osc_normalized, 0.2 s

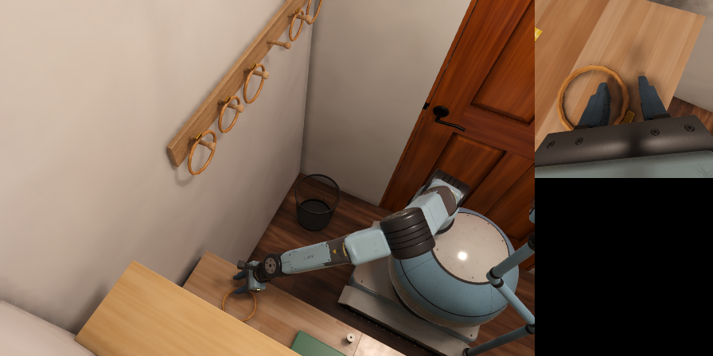R 682 608 42, 56 36 -75, 55 -84 0, 42. Camera 351 940 1495, 27 -46 -85, -88 -48 -2

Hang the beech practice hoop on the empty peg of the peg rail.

[0.006, 0.009, -0.085, 0.000, 0.000, 0.000, 0.11]
